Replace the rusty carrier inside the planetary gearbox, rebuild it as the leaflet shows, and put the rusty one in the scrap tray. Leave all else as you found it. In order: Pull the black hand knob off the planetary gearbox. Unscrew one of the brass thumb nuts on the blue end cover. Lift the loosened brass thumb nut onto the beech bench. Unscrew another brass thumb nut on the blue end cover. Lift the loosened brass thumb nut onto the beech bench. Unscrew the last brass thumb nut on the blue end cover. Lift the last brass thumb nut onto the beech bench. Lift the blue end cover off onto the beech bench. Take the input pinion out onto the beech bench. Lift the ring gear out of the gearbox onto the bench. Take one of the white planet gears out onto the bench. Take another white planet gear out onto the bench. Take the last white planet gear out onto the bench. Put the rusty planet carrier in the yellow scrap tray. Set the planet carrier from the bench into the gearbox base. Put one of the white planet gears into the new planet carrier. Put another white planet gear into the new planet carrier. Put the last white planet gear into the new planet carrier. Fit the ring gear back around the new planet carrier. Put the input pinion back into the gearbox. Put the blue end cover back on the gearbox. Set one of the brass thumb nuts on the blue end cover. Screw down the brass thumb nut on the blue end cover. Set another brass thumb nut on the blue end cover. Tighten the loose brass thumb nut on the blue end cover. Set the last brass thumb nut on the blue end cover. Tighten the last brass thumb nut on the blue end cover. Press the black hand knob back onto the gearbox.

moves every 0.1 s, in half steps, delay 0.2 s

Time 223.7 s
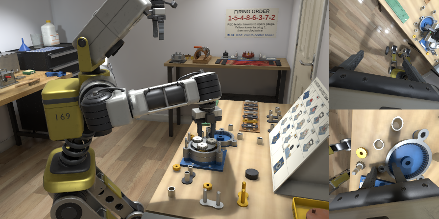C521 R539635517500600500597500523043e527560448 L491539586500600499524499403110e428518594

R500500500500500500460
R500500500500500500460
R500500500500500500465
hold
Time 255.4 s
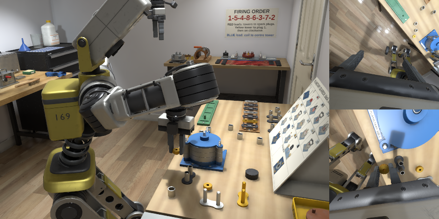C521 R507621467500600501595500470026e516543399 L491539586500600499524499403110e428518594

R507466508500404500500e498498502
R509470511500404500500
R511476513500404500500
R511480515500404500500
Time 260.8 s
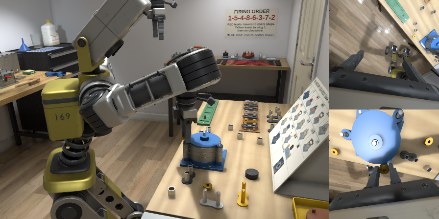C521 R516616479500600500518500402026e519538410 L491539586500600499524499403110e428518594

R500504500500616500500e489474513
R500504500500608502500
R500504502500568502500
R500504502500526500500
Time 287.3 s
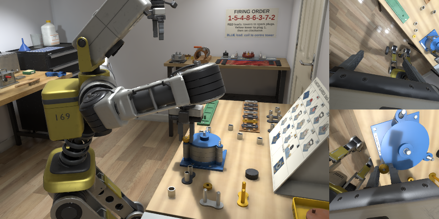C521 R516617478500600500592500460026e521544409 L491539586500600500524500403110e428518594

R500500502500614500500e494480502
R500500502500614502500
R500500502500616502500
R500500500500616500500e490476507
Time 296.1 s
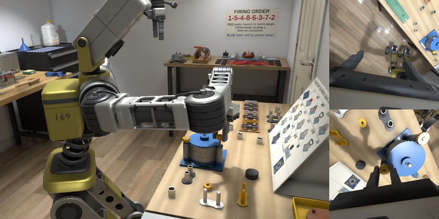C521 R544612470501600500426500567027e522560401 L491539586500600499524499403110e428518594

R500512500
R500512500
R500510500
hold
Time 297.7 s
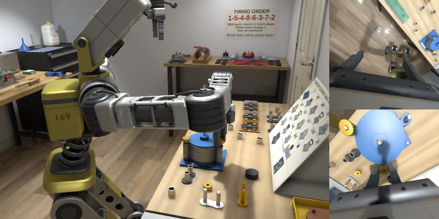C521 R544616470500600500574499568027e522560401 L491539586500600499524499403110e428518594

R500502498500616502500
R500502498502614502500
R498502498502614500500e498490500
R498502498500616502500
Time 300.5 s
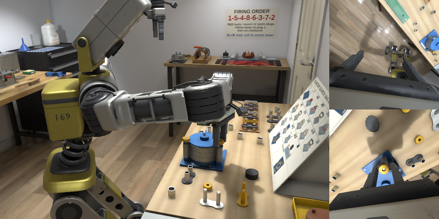C521 R544616470500600501436501423036e521554402 L491539586500600499524499403110e428518594

R502500500500386500500e500502498
R500500500500384498500
R500500500500384498500
R500502500500386498500
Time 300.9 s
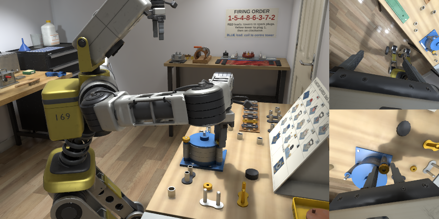C521 R544616470500600501529501404036e522556401 L491539586500600499524499403110e428518594

R500500500500386498500
R500500500498386500500e500500498
R500500500498386500500
R500500500500384500500
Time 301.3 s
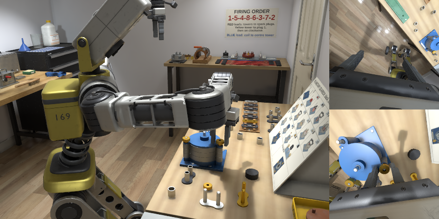C521 R544616470501600501592500461036e522558401 L491539586500600499524499403110e428518594

R500500500500384500500
R500500500500386498500
R500500500500386498500e500502500
R500500500500386500500
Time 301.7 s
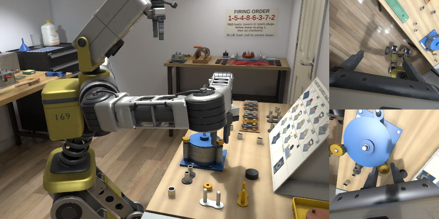C521 R544616470500600501593500536036e522559401 L491539586500600499524499403110e428518594

R500500500500386500500
R500500500500386500500
R500500500500384498500e500502500
R500500500500384498500
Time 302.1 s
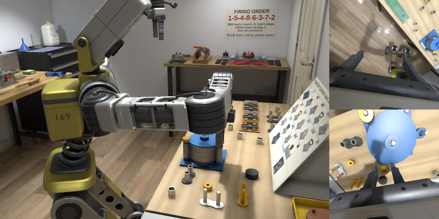C521 R544616470500600501533499595036e522561401 L491539586500600499524499403110e428518594

R500500500500386500500
R500500500498394500500
R500500500498434498500
R500500500500476500500
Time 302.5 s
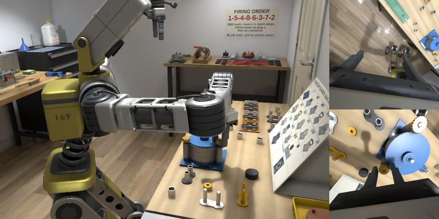C521 R544616470500600501440499580036e522562401 L491539586500600499524499403110e428518594

hold
hold
R500500500500502500464
hold
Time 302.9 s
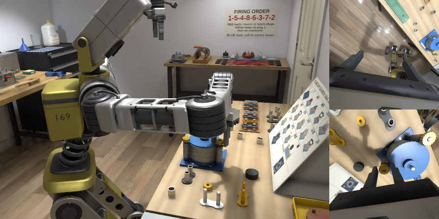C521 R544616470500600501425500566036e522562401 L491539586500600499524499403110e428518594

hold
hold
R500500500500508500500
R500500500500548500500e500494502
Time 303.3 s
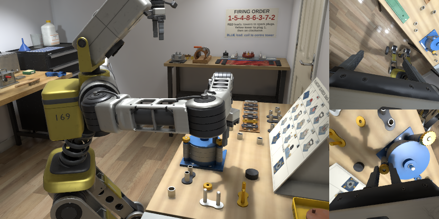C521 R544616470500600501426500567027e522562401 L491539586500600499524499403110e428518594

R500500500500592500500
R500500500500610500500
R500500500500614500500e498488498
R500500500500616500500
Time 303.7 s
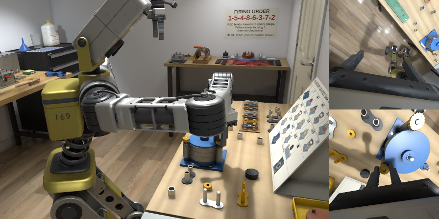C521 R544616470500600501454500589027e522562401 L491539586500600499524499403110e428518594

R500500500500616502500
R500500500502614502500
R500500500502614500500
R500500498500616500500
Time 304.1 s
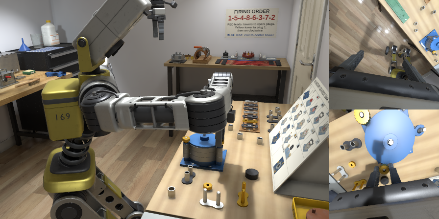C521 R544616470500600500548499588027e522560401 L491539586500600499524499403110e428518594

R500500498500616502500e498490498
R500500498502614500500
R500500498500614500500
R500500498500616502500
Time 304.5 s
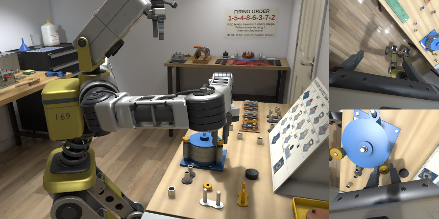C521 R544616470501600501598499519027e522559401 L491539586500600499524499403110e428518594

R498500498500616502500e498490500
R498500498500614502500
R498500498500614502500
R498500498502614502500
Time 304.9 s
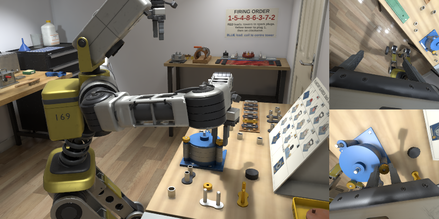C521 R544616470501600501584500445027e522557401 L491539586500600499524499403110e428518594

R498500498502614502500e498490500
R498500500502616502500
R498500500502616502500
R498500500502614502500
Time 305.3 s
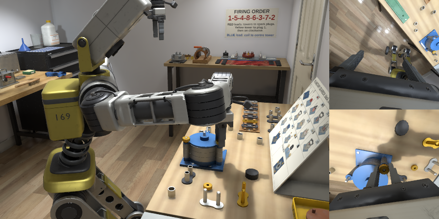C521 R544616470501600500501500400027e522556401 L492539586500600499524499403110e428518594

R498500500502614502500e498490500
R498500500502614502500
R498500500502608500500
R498500500502566500500
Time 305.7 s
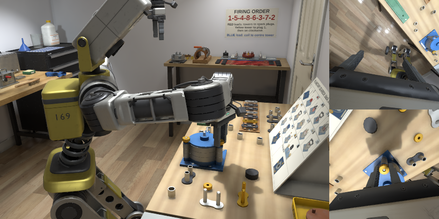C521 R544616470501600500424500435027e521554402 L492539586500600499524499403110e428518594

R498500500502522500500
hold
R498500500500500500500
hold
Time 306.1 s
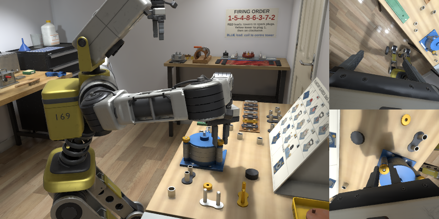C521 R544616470501600501404501471027e521553402 L492539586500600499524499403110e428518594

R498500500500498500510
R498500500500498500509
hold
hold
R502500500500492500500
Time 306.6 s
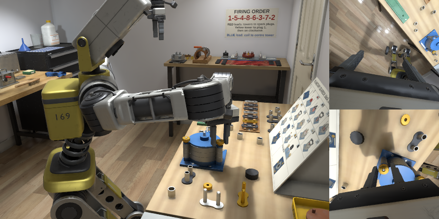C521 R544616470500600500404501470036e521553402 L491539586500600499524499403110e428518594

R502500500500452500500
R500500500500408500500
R500500500500388500500e500504498
R500500500500386498500
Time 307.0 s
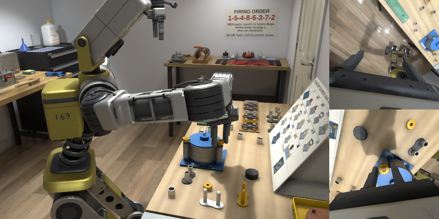C521 R544616470500600501415501447036e521554402 L491539586500600499524499403110e428518594

R500500502500386498500
R500500500500386500500
R500500500500386500500
R500500500500384498500e500502498
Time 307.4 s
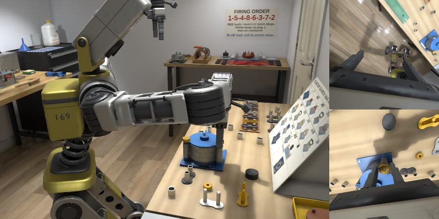C521 R544616470500600501486501401036e522555401 L491539586500600499524499403110e428518594

R500500500500384498500
R500500500500386498500
R500500500500386500500
R500500500500386500500
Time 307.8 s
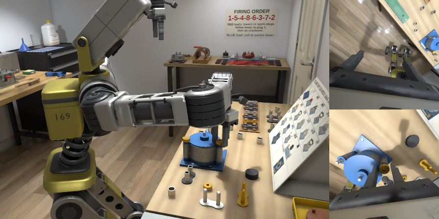C521 R544616470501600501559500419036e522557401 L491539586500600499524499403110e428518594

R500500498500386498500e500502500
R500500500500384498500
R500500500500384500500
R500500500498386500500
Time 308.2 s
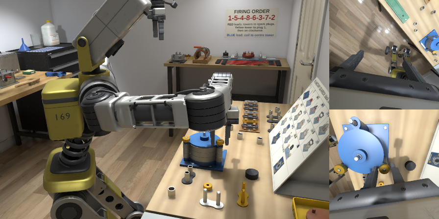C521 R544616470501600501600499504036e522559401 L491539586500600499524499403110e428518594

R500500500500386498500
R500500500500386498500e500502500
R500502500498386500500
R500500500500386500500
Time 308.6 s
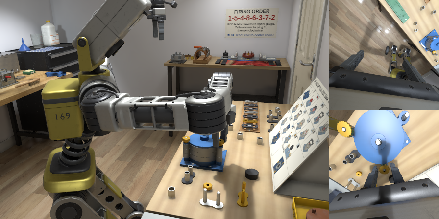C521 R544616470501600501561499579036e522560401 L491539586500600499524499403110e428518594

R500500500500386500500
R500500500500384498500e500500500
R500500500500384498500
R500500500500394500500
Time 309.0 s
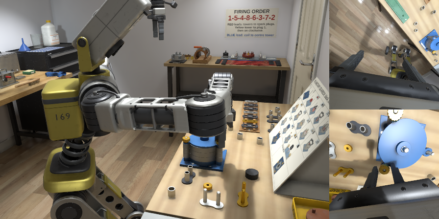C521 R544616470500600501490499599036e522562401 L491539586500600499524499403110e428518594

R500500500500434500500
hold
hold
R500500500498500500500
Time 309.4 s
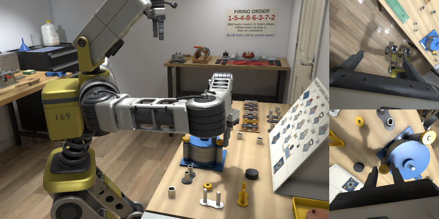C521 R544616470500600501426499567036e522562401 L491539586500600499524499403110e428518594

hold
hold
R500500500502500500464
hold
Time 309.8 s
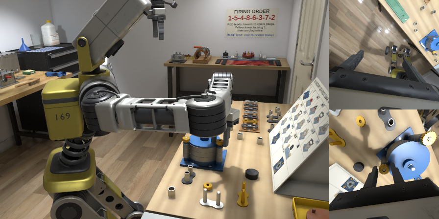C521 R544616470500600500425500567036e522562401 L491539586500600499524499403110e428518594

R500500500500500500500
hold
R500500500500508500500
R500500500500550500500
R500500500500592500500e500494502
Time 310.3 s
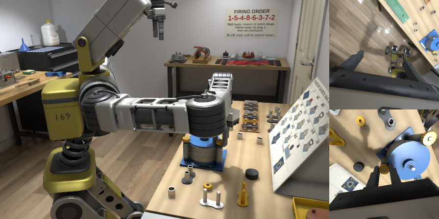C521 R544616470500600501425500567027e522562401 L491539586500600499524499403110e428518594

R500500500500610502500
R500500500500614502500
R500500500500616500500e498488498
R500500500502616500500
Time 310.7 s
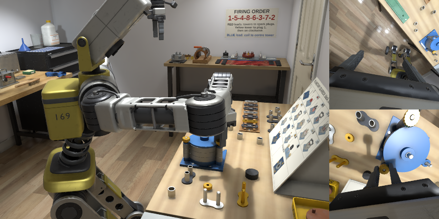C521 R544616470501600500474500597027e522561401 L491539586500600499524499403110e428518594

R500500500502614502500
R500500500502614502500
R500500500502614500500
R500500500500616500500e498490498
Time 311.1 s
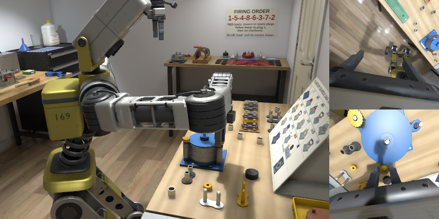C521 R544616470500600500558500582027e522560401 L491539586500600499524499403110e428518594

R500500498500616500500
R500500498502614500500
R500500498502614502500
R498500498500616502500e498488500
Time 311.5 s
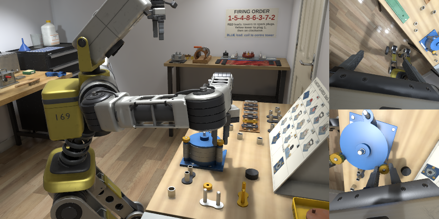C521 R544616470501600500600499508027e522559401 L491539586500600499524499403110e428518594

R498500498500616502500
R498500498500614502500
R498500498500614502500
R498500500502614502500
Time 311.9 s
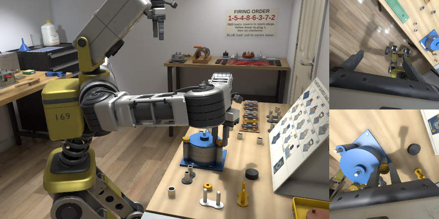C521 R544616470501600501577500437027e522557401 L491539586500600499524499403110e428518594

R498500500502614502500
R498500500502616502500e498488500
R498500500502616502500
R498500500502614502500
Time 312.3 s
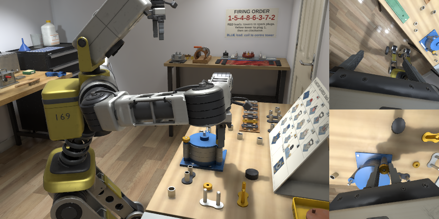C521 R544616470501600500491500400027e522556402 L492539586500600499524499403110e428518594

R498500500502614502500
R498500500502606502500
R498500500502566500500e498492502
R498500500500524500500
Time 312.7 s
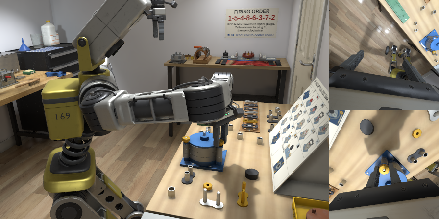C521 R544616470501600500417501444027e521554402 L492539586500600499524499403110e428518594

hold
hold
R498500500500498500510
R498500500500498500509
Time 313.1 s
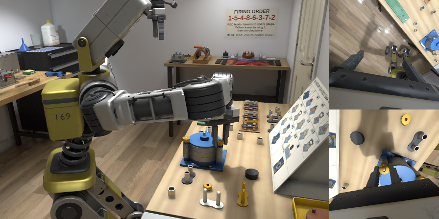C521 R544616470500600500404501471027e521553402 L492539586500600499524499403110e428518594

R500500500
hold
R502500500500492500500
R500500500500452500500
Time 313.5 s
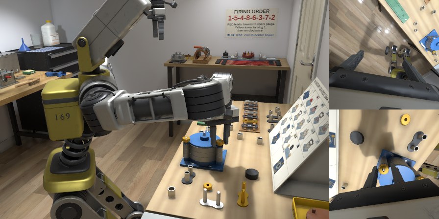C521 R544616470500600501404501470036e521553402 L491539586500600499524499403110e428518594

R500500500500408500500
R500500500500388498500
R500500500500386498500e500504498
R500500500500386500500
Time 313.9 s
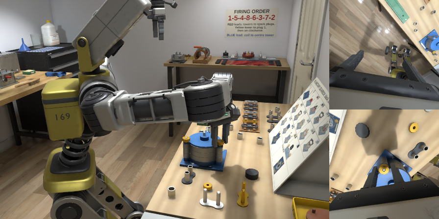C521 R544616470500600501415501447036e521554402 L491539586500600499524499403110e428518594

R500500500500386500500
R500500500500386498500
R500500500500384498500
R500500500500384500500e500502498
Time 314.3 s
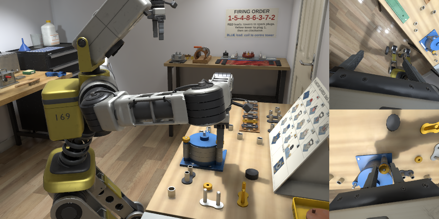C521 R544616470500600501496501400036e522556401 L491539586500600499524499403110e428518594

R500500500500386500500
R500500500500386498500
R500500500500386498500
R500500500500386498500
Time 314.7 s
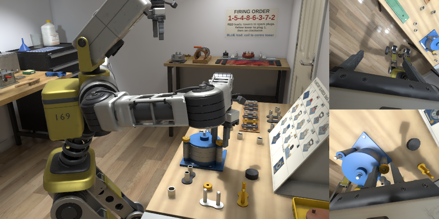C521 R544616470500600501567501426036e522557401 L491539586500600499524499403110e428518594

R500500500500386500500e500502500
R500502500498384500500
R500500500500384498500
R500500500500386498500
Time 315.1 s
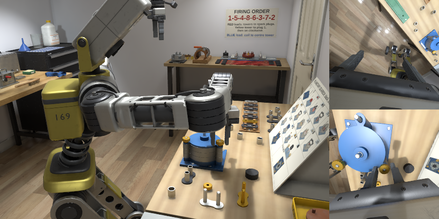C521 R544616470500600501599500514036e522559401 L491539586500600499524499403110e428518594

R500500500500386500500e500502498
R500500500498386500500
R500500500498386498500
R500500500500384500500
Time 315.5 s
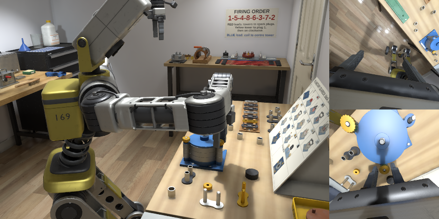C521 R544616470500600501552499585036e522560401 L491539586500600499524499403110e428518594

R500500500500384500500
R500500500500386498500e500500500
R500500500500394498500
R500500500500434500500
